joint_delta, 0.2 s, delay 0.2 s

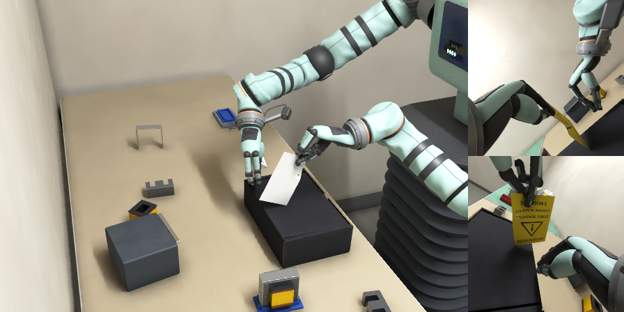R joints 50 24 -35 72 93 -63 -10, 564 -14 901, -2 31 -95, 52 82 25, 0, tips 13 36 105, 18 44 105, 4 41 105. L joints 28 18 -48 116 -16 -87 88, 499 50 974, 71 1 -71, -71 -2 -71, 0, tips 6 -42 101, 16 -34 102, 5 -38 53. Torso joints 284. Base. Camera 903 881 1542, -26 -81 -52, -95 31 -1

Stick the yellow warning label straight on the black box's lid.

R503497500494500500499500t500504499i500497499m500499499 L444522452498425532550500t508493498i500504499 B500500500
